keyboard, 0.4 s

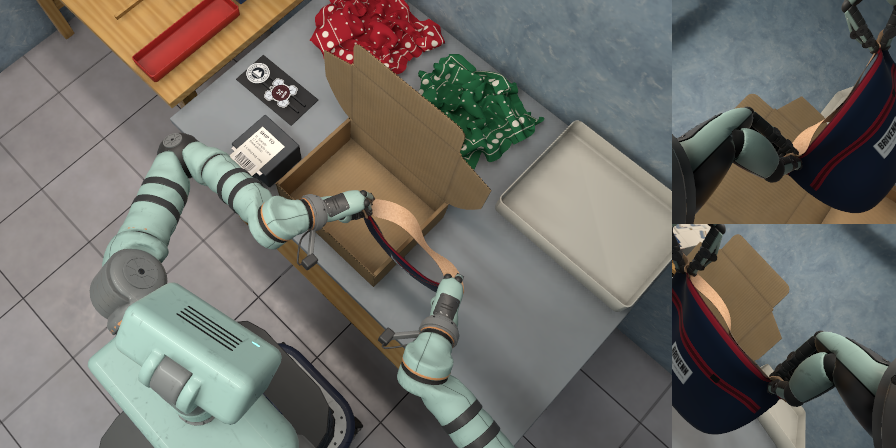R 175 1087 268, 22 86 46, 36 -52 78, 0, tips 12 25 103, 17 35 103, 4 34 103. L 33 1087 410, 47 86 21, -78 52 -35, 0, tips 13 -24 104, 17 -35 103, 4 -33 102. Base. Camera 1367, -3 94 33, 100 3 0

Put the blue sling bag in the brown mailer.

R> a2 w1 L> a1 w1 B -1 110 -0.1
